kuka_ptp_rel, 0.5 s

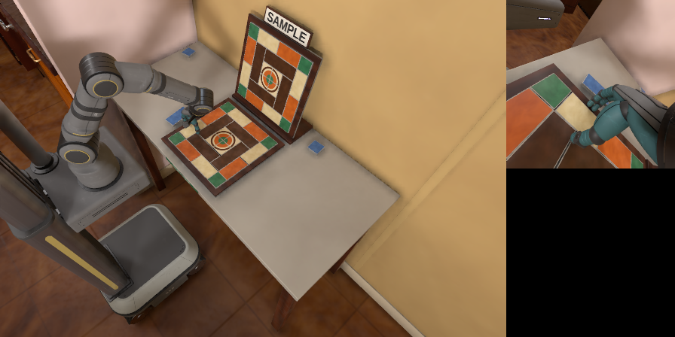R joints 33 26 16 110 29 58 -125, 413 -36 35, 0 -8 -100, 3 100 -8, 54, tips 14 6 105, 18 72 105, 4 72 105. Torso joints 505. Base. Camera 25 -777 960, 38 40 -83, 73 -68 1

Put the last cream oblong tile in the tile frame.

PTP_REL {A1 2.28, A2 -9.85, A3 -0.12, A4 4.88, A5 4.65, A6 2.42, A7 4.36}
GRIP(80.6)
SET_thumb({thumb_x -1.5, thumb_y -16.6, thumb_z -0.9})
SET_index({index_x 0.1, index_y 17.6, index_z -0.8})
SET_middle({middle_x 0.0, middle_y 17.7, middle_z 0.1})
